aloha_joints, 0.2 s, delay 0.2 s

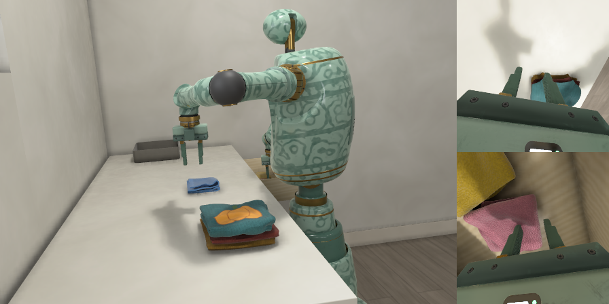R joints 51 82 -109 107 61 -40 140, 212 -457 696, -2 -1 -100, -99 -13 2, 41. L joints 107 73 -107 128 -123 99 -52, 368 316 980, 0 0 -100, -97 -23 0, 41. Torso joints 335. Base. Camera -66 1510 1282, 25 -94 -22, -97 -24 -6
[1.876, 1.280, -1.869, 2.241, -2.140, 1.735, -0.916, 0.37, 0.886, 1.430, -1.909, 1.861, 1.057, -0.694, 2.450, 0.38, 0.335, 0.000, 0.000, 0.000]

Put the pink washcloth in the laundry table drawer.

[1.876, 1.280, -1.869, 2.241, -2.140, 1.735, -0.916, 0.37, 0.858, 1.373, -1.905, 1.802, 1.040, -0.668, 2.513, 0.38, 0.335, 0.000, 0.000, 0.000]
